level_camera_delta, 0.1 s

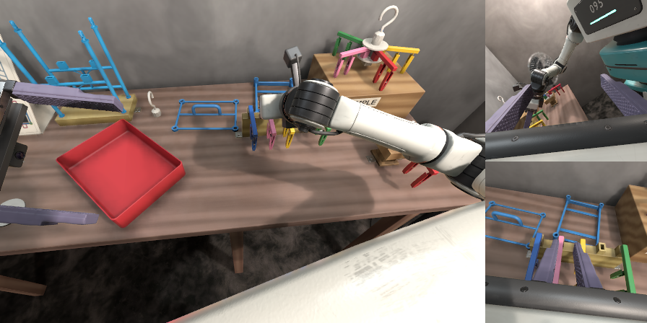R 89 386 476, -8 63 77, 100 0 10, 28. L -173 208 163, 100 7 -6, -9 40 -91, 128. Base. Head -20 53. Camera 533, 0 80 60, 100 0 0

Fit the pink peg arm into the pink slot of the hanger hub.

R489511503500499501500 L500500500 B500500500
